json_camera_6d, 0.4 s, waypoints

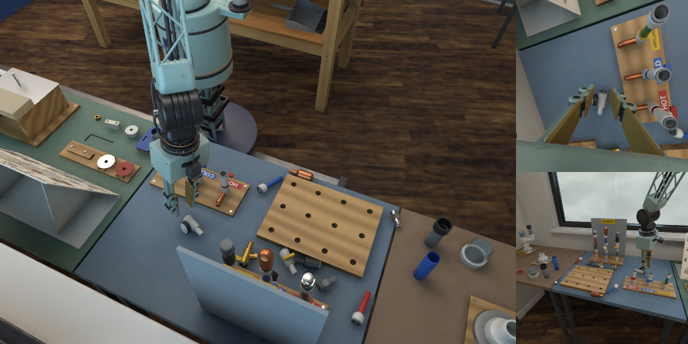R -211 87 1068, -13 65 75, 72 -46 52, 40. Base. Camera 977, -2 -60 -80
{"arm": {"position": [-0.211, 0.087, 1.068], "rotation": [-0.686, -0.601, 0.409, 0.716, -0.460, 0.525], "gripper": 0.040}, "base": [0.000, 0.000, 0.000]}

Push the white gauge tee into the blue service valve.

{"arm": {"position": [-0.211, 0.115, 1.103], "rotation": [-0.688, -0.600, 0.408, 0.714, -0.461, 0.527], "gripper": 0.040}, "base": [0.000, 0.000, 0.000]}
